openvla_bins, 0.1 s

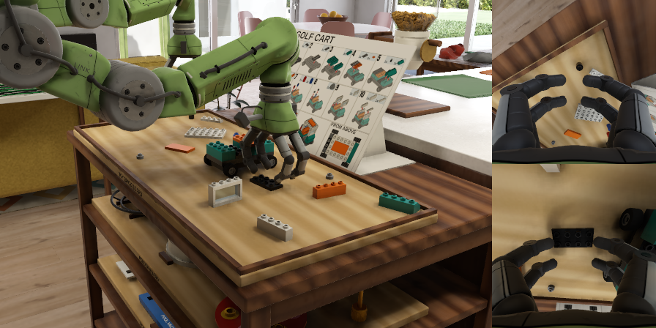R 52 21 1048, -1 94 33, -64 -26 72, 54, tips 19 -35 135, 18 35 135, -18 36 135, -18 -35 135. L -164 -204 1466, -1 94 34, 100 0 4, 22, tips 18 19 130, 18 -19 130, -18 -19 131, -18 19 131. Base. Camera 404, 1 -94 -34

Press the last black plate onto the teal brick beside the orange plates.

128 129 128 128 128 128 110 128 128 128 128 128 128 128 128 128 128 128 128 128 128 128 128 128 128 44 128 128 128 128 128 128 128 128 128 128 128 128 128 128 128
